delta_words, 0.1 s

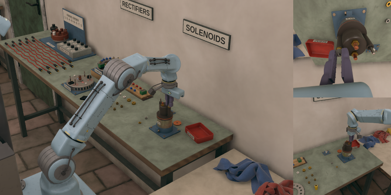R 91 916 1615, 0 100 -1, -71 0 71, 11. Camera 1080, 0 48 88, 100 1 0

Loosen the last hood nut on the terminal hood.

R left 1 near 3 ccw 27 close 11
